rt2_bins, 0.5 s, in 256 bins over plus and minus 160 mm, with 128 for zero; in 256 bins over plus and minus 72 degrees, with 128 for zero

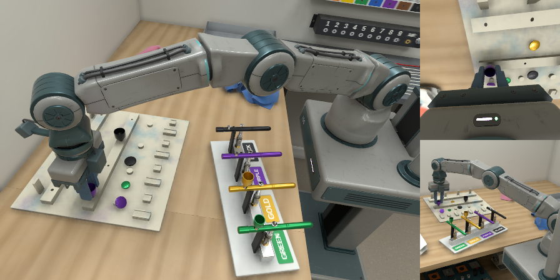R 692 352 851, 0 1 -100, 1 -100 -1, 24. Base. Camera 441 654 1341, 3 -72 -70, -99 -13 9

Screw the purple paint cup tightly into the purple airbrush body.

0 116 123 158 128 128 149 255 128 128 128
